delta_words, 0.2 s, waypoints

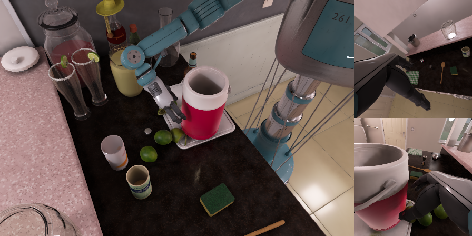R 14 651 513, 52 84 15, 28 0 -96, 75, tips 15 2 125, 21 92 125, 4 92 125. L 407 105 383, 0 100 0, 40 0 92, 96, tips 15 12 123, 21 -106 124, 4 -106 125. Camera 808, 1 81 58, 100 -2 0

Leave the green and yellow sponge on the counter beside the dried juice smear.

R right 21 down 31 away 6 tipleft 1 close 1t500500500i500500501m500500500 L left 1 up 1 tipaway 0
